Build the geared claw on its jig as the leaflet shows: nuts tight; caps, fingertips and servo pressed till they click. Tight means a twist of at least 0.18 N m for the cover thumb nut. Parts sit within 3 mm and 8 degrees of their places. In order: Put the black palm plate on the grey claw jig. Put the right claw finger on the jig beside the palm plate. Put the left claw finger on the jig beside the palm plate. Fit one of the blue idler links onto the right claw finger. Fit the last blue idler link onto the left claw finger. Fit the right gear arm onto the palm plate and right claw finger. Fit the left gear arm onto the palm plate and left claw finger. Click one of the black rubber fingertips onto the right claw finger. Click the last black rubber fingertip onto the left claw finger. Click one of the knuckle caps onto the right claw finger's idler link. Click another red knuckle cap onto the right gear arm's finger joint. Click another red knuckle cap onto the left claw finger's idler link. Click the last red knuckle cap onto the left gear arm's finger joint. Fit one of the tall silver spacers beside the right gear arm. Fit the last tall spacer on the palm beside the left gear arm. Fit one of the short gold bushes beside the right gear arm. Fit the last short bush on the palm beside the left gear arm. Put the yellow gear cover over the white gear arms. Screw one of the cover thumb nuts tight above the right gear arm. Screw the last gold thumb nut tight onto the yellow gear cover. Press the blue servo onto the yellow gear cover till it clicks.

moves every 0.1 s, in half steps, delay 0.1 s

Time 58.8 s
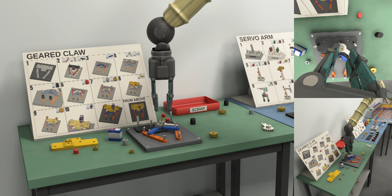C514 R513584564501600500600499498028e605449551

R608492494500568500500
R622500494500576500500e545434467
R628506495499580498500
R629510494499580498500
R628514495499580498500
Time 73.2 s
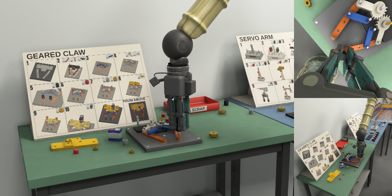C514 R523592536501600500550500587013e606449552

R499510498
R500510500
R502510499
R502510499
R500510500
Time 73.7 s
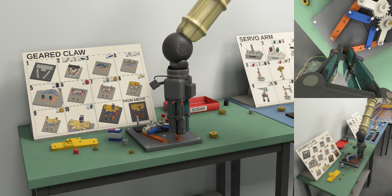C514 R523594536501600500550500587013e605450552

R500512500
R500514500
R500514500
R500514500
R500518500
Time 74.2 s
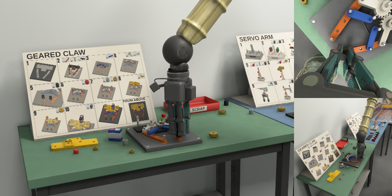C514 R523596536501600500550500587013e604451552

R500522500
R500520500
R500500500
hold
hold
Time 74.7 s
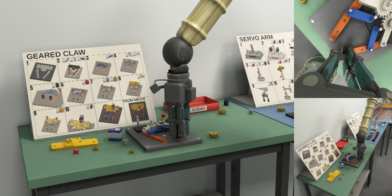C514 R523597536501600500550500587013e603452552

hold
hold
hold
R500502500500500500510
hold
hold
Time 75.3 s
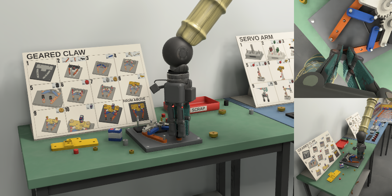C514 R523597536501600500550500587013e603452552

hold
hold
hold
hold
R499478498
R502460503500500500507
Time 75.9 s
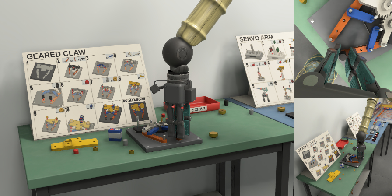C514 R523597536501600500550500587023e603452552

R513454523500504500500
R525462548500510500500e551484526
R539470578500514500500e566490537
R550478599500518500500e571496541
R558482613500520500500
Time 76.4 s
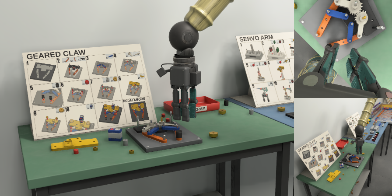C514 R530587549500600500557500582030e614447556

R558488618500520500500
R559494619500520500500e571512541
R561496621502520499500e571516541
R563498621502520499500e565518535
R562502620502520499500e560520532
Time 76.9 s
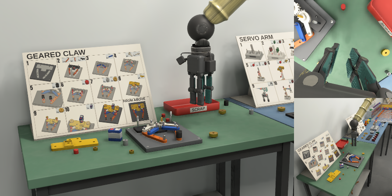C514 R546584581500600499571500570030e635449568

R559504619502520499500e554524529
R561508621502520499500e548526528
R559510619500520500500e545530527
R561514618502522499500e541534528
R559516615502520499500e532538526
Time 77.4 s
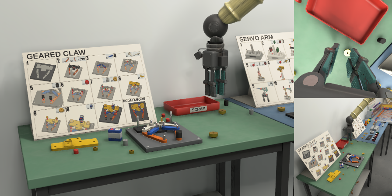C514 R565587617500600499585500553030e653458578

R554520608502518499500e526538524
R546524592502516499500e516538520
R535524573503514501500e508532516
R523524545503510501500e503526512
R512522525502506499500
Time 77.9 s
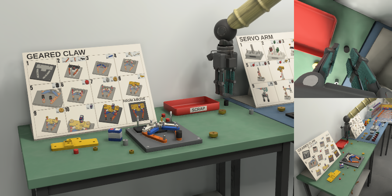C514 R576593639500600499591500541030e658467583

R504516509
R498508501
R499502498
hold
hold
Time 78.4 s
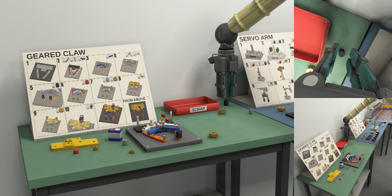C514 R577596641501600499592499540030e657470584

hold
hold
hold
R498498497
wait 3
R501506494
R502514489
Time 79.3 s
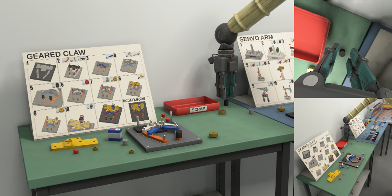C514 R577597641501600500592499540030e657470584

R502524492
R501528497
R500522500
R499512498
hold
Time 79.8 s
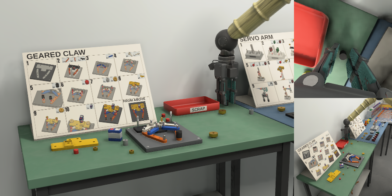C514 R577602640501600499592499540030e655472585

hold
R500500500501500502470
R500500500
hold
hold
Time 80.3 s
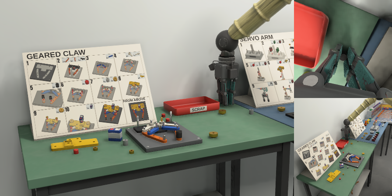C514 R577603640500600500592500540013e655472585

hold
hold
R502484499
R502468499
R499458498
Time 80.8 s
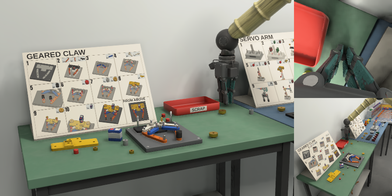C514 R577601640500600500592500540011e656471584

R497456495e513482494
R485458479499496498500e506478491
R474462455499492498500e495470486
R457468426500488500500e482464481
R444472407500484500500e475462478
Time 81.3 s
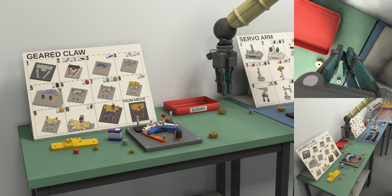C514 R573590633501600500590500544011e657465582

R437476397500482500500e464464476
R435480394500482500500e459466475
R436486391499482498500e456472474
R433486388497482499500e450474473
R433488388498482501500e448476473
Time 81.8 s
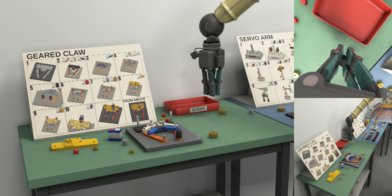C514 R556585605501600500581499558010e647455575

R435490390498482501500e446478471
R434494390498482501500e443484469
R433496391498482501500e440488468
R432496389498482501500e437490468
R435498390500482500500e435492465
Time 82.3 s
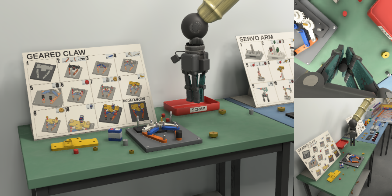C514 R538583575501600500570500571008e631449566

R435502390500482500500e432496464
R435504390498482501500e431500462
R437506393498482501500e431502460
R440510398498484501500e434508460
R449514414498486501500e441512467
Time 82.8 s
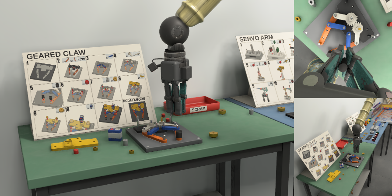C514 R520584545501600500557499582008e612447555

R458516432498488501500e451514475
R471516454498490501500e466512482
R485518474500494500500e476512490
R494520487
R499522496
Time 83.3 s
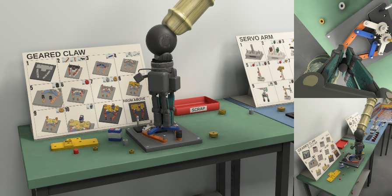C514 R511588531501600500550500587008e600450548

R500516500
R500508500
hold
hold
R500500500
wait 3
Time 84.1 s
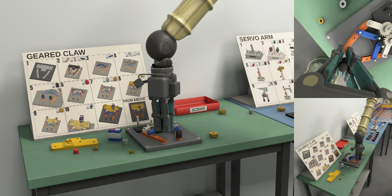C514 R511592531501600500550500587008e598452548

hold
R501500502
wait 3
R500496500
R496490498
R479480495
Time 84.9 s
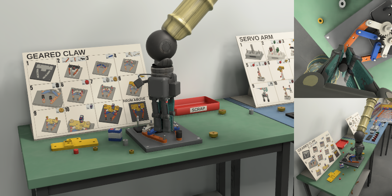C514 R511591532501600500550500587008e598452548

R456476492
R429484488e465526488
R411498486
R401512485
R402520484
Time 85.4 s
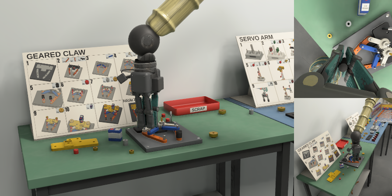C514 R497588529501600500550500587008e591457545

R418526486
R437528490
R461528495e473540492
R479526497
R490524500
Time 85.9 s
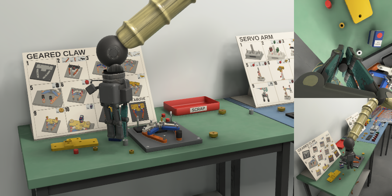C514 R477594526502600500550499587008e576471538

R497520499
R500514500
R501510502
hold
hold
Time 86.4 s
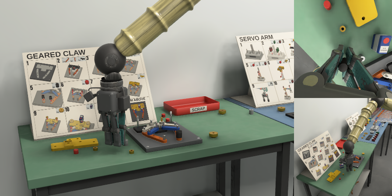C514 R476599526501600500550500587008e574474538

hold
R501500497
R501504497
R500508500
R500510500
R500508500
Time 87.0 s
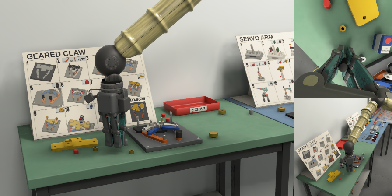C514 R476601526501600500550500587008e574475538

R500508500
R500506500
hold
hold
hold
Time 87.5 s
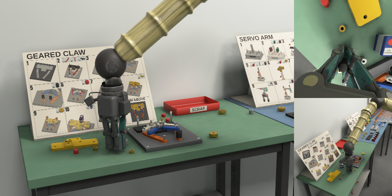C514 R476602526501600500550500587008e574476538

R499498498500500500510
R499500498500500500507
hold
hold
hold
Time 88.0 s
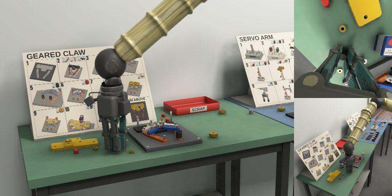C514 R476602526501600500550500587016e573476537

hold
hold
hold
R500498500500500500492
R500498500500500500492
R500500500500500500492
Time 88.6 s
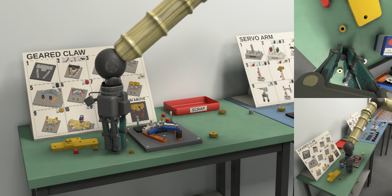C514 R476602526501600500550500587014e573476537

R502500499500500500493
R502500499500500500494
R500498500500500500494
R500500500500500500494
R500500500
hold
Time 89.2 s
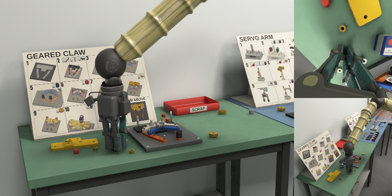C514 R476602526501600500550500587012e574476537

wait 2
R500484500
R503468501
R516454502
R534452504500502500500e536456517
R562450509
